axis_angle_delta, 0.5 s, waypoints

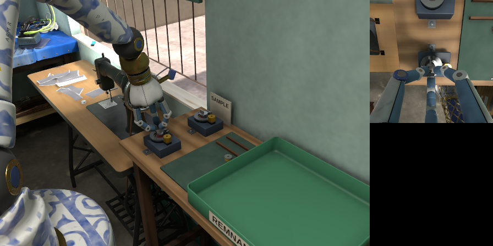R 513 233 78, 20 -2 -98, -55 -83 -10, 12, tips 0 -14 146, 12 7 146, -13 7 145. Base. Camera 47 -451 588, 54 65 -53, 75 -66 -5

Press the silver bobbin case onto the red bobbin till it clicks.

position: 0.0 -0.1 -0.5; rotation: 0.22 -0.09 -0.97 3.2; gripper: 0.0; thumb: 0.0 0.7 -0.3; index: -1.0 -0.6 -0.5; middle: 0.9 -0.4 -0.4
base: 0.0 0.0 0.0
